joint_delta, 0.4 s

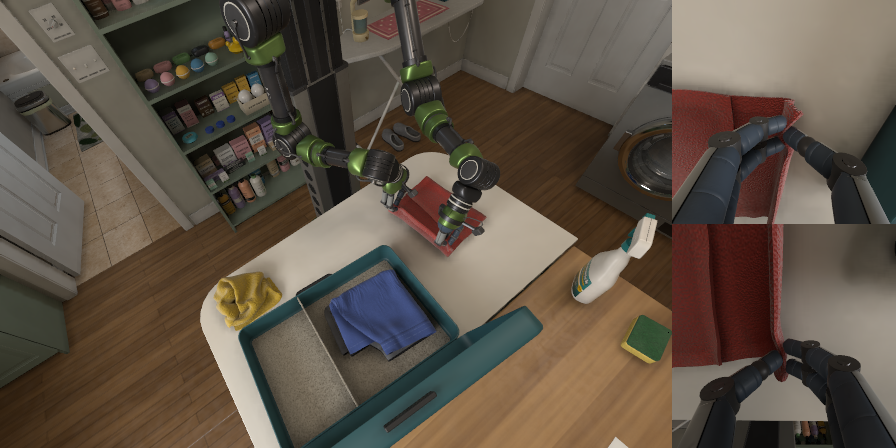R joints -13 -7 113 39 -97 106, 398 -78 69, 0 -1 -100, 10 -100 1, 0, tips 0 -9 146, 12 7 147, -12 7 148. L joints -22 28 67 37 -77 114, 599 -63 68, 0 -2 -100, 8 -100 2, 0, tips 0 8 145, 12 -6 146, -12 -6 146. Torso joints 733. Base. Camera 872 -543 895, -53 27 -81, 60 79 -13

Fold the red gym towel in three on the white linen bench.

R422528534465485596500t500534477i500470483m500471482 L546467601536428503500t500468478i500526485m500524486 B500500500
